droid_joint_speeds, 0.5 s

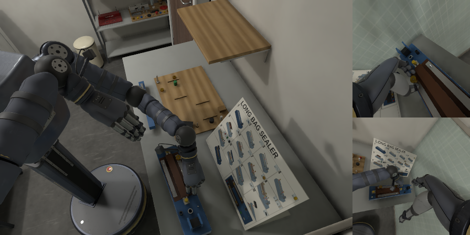R joints 116 15 -82 111 81 -98 94, 440 29 439, 0 0 -100, 100 0 0, 96, tips 15 -12 123, 21 106 124, 4 106 125, -13 107 122, -28 104 102. L joints 49 13 -44 66 58 -66 -33, 628 29 91, 1 0 -100, -46 89 0, 29, tips 17 -25 124, 25 -69 125, 6 -69 125, -10 -41 61, -22 -40 55. Torso joints 809. Camera 728 -244 931, -24 55 -80, 95 30 -8

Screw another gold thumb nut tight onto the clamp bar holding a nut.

[0.00, 0.00, 0.00, 0.00, 0.00, 0.00, 0.00, 0.00, 0.000, 0.000, 0.000, 0.000, 0.000, 0.000, 0.000, 0.000, 0.000, 0.000, 0.000, 0.000, 0.000, 0.000, 0.000, -0.07, 0.02, 0.00, 0.15, -0.23, 0.05, 0.39, 0.70, -0.001, -0.003, 0.000, 0.000, 0.000, 0.000, 0.000, 0.000, 0.000, 0.000, 0.002, 0.004, -0.002, -0.002, 0.000, 0.000]
